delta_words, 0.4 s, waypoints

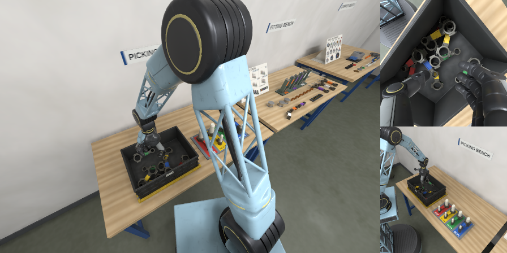R -220 702 446, -6 100 -7, -94 -4 33, 64, tips 0 -45 176, 30 42 178, 0 43 178, -30 43 178. Base. Camera 1668, 0 73 68, 100 0 0

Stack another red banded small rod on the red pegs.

R right 45 down 12 near 11 tipnear 1 ccw 11 open 1t500501500i500499500m500499500r500499500 B500500500
